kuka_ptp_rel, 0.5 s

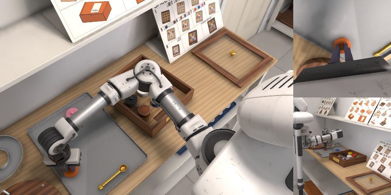R joints 17 101 -93 105 -80 84 -48, 640 290 31, 0 1 -100, -71 -71 0, 14. Torso joints 561. Base. Camera 206 351 967, 39 -42 -82, -73 -68 1

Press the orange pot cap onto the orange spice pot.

PTP_REL {A1 15.05, A2 3.45, A3 6.88, A4 9.55, A5 4.88, A6 3.16, A7 -4.53}
GRIP(0.2)
